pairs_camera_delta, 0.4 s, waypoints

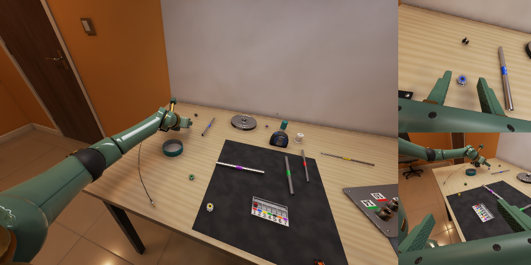R 285 176 191, -67 -10 73, 63 -60 49, 110. L -69 -53 797, 33 0 94, 92 23 -32, 46. Base. Camera 471, 0 -81 -59

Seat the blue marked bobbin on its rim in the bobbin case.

R: position x=+0 y=+0 z=+0 | L: position x=+1 y=+3 z=+3 rotation rx=+0.2 ry=-0.1 rz=+0.0 | base forward=+0 left=+0 turn_left=+0.0
